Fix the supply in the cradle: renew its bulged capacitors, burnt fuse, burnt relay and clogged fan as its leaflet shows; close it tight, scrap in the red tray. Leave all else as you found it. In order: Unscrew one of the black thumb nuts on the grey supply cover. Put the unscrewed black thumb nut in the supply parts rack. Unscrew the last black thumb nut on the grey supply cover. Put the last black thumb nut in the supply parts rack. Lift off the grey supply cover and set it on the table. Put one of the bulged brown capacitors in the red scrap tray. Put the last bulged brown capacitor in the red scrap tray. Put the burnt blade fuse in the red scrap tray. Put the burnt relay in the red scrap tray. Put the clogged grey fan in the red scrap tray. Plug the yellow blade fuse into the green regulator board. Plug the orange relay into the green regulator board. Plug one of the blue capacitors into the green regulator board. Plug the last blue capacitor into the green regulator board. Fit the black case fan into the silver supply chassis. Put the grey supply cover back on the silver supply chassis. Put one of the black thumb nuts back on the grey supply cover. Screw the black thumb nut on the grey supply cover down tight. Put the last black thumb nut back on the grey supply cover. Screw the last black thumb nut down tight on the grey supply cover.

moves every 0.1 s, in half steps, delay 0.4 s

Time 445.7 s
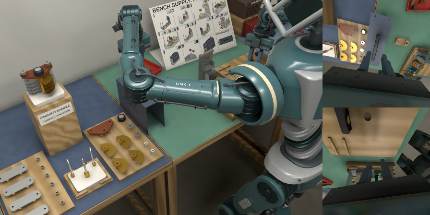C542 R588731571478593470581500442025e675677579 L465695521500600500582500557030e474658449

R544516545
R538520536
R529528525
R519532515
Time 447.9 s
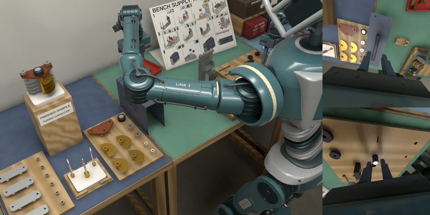C542 R608747591480593471582500442025e685678574 L465695521500600500582500557030e474658449

hold
hold
R500500500501500498475
hold
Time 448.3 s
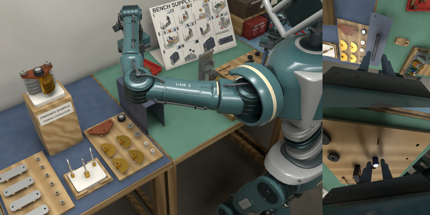C542 R608749591480593471582500443025e684678574 L465695521500600500582500557030e474658449

R500500500500500500500
hold
hold
hold
hold
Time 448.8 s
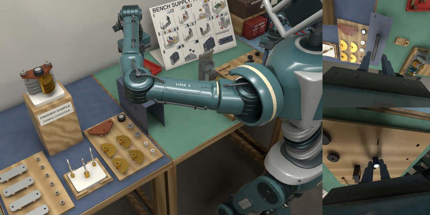C542 R608749591480594471582500443017e684678574 L465695521500600500582500557030e474658449

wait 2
R500496500
R500494500
R498494499
R498494499
R498494499
R498492499
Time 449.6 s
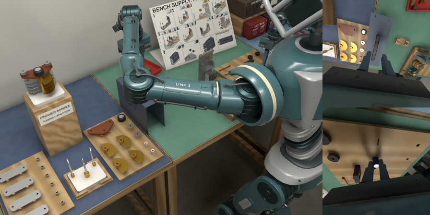C542 R608748591480594471582500442016e684678574 L465695521500600500582500557030e474658449

R500492500
R502492501
R500492500
R500490500
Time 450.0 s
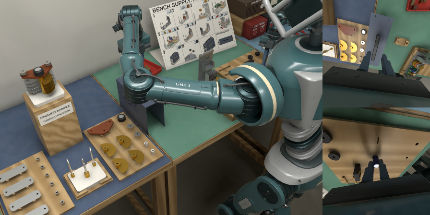C542 R608747591480594471582500443016e684678574 L465695521500600500582500557030e474658449

R500490500
hold
hold
hold
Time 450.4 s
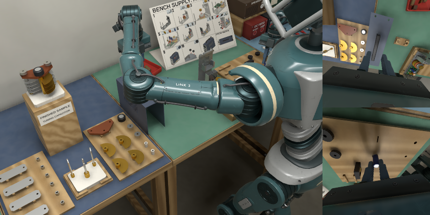C542 R608745591480594471582500443016e685677574 L465695521500600500582500557030e474658449

R498494499
R496486495
R495474494
R493466493
R489460488
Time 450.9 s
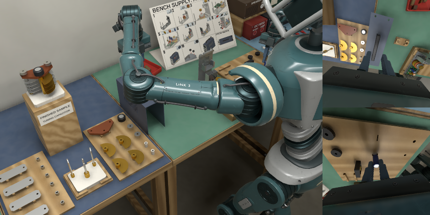C542 R608744591480594471582500442016e685677574 L465695521500600500582500557030e474658449

R483460479
R472466466
R463476455
R453482448
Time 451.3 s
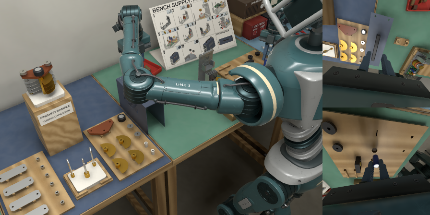C542 R607738590480594471582500442016e685675574 L465695521500600500582500557030e474658449

R449484443
R448484442
R446484441e460496519
R446484441
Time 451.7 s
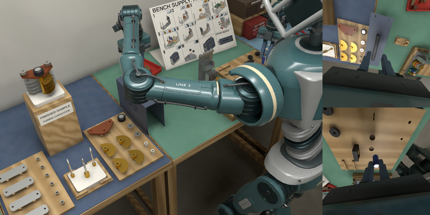C542 R600731582480594471582500442016e682675576 L465695521500600500582500557030e474658449

R448484442
R448484442
R447486439
R446496441
